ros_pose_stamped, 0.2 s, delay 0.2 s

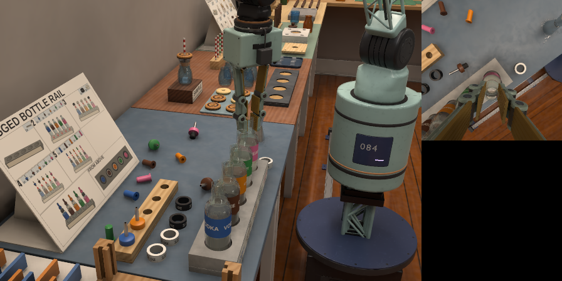R 623 -364 178, 0 0 -100, -71 71 0, 26. Base. Camera 1703 -175 665, -87 -23 -44, -26 97 0
pose: {position: {x: 0.6234, y: -0.3641, z: 0.1783}, orientation: {x: 0.382, y: -0.924, z: 0.001, w: 0.002}}
gripper: {position: 0.0261}
base: {forward: 0.0000, left: 0.0000, turn_left: 0.000}

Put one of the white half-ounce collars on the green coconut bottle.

gripper: {position: 0.0534}
base: {forward: -0.0001, left: 0.0000, turn_left: 0.000}
